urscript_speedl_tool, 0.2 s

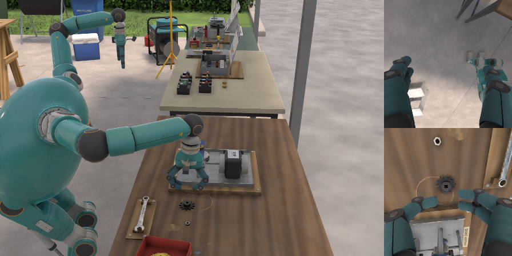R -17 757 1100, -8 100 1, -99 -8 8, 33, tips 0 -26 129, 12 24 130, -12 24 130. L -364 591 2012, 0 100 0, 23 0 -97, 126, tips 0 75 145, 12 -74 147, -12 -74 147. Base. Camera 829, 0 44 90, 100 0 0

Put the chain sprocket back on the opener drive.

speedl(in_tool([0.002, -0.007, 0.091, -0.01, 0.00, 0.02]), a=5) # right
rq_move(188) # right
set_thumb([0.000, 0.000, 0.000]) # right
set_index([0.000, 0.000, 0.000]) # right
set_middle([0.000, 0.000, 0.000]) # right
speedl(in_tool([0.000, 0.000, 0.000, 0.00, 0.00, 0.00]), a=5) # left
rq_move(0) # left
set_thumb([0.000, 0.000, 0.000]) # left
set_index([0.000, 0.000, 0.000]) # left
set_middle([0.000, 0.000, 0.000]) # left
set_base([0.000, 0.000, 0.00])
